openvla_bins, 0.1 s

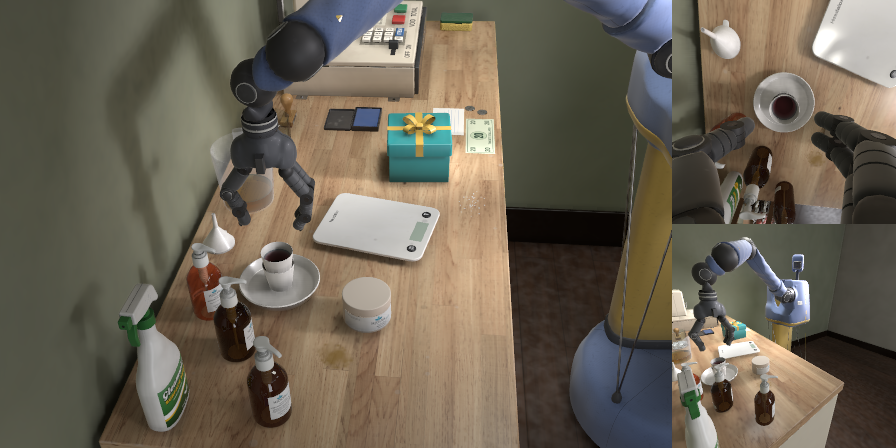R -116 -16 1349, 5 79 61, 100 -1 -7, 77, tips 0 -51 176, 15 49 178, -15 49 178. Camera 973, -5 -79 -61

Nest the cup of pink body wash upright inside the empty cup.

128 128 128 128 128 128 131 128 128 128 128 128 128 128 128 128
